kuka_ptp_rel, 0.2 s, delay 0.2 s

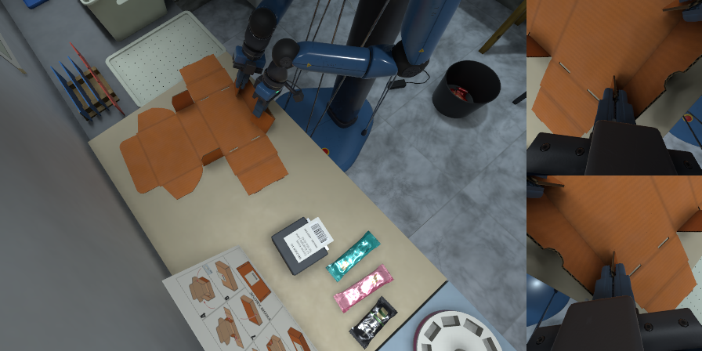R joints -37 -14 112 -16 -78 -27, 394 -59 820, 44 -2 -90, 81 -43 41, 6. L joints -33 -15 113 -14 -76 -33, 396 72 821, 44 0 -90, -82 -40 -40, 6. Torso joints 710. Base. Camera 595 532 1617, -12 -31 -94, -87 50 -5

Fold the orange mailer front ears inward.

R: PTP_REL {A1 3.58, A2 0.00, A3 0.70, A4 0.99, A5 0.37, A6 14.26}
R: GRIP(16.3)
L: PTP_REL {A1 4.12, A2 0.17, A3 0.74, A4 1.84, A5 0.23, A6 13.72}
L: GRIP(16.3)
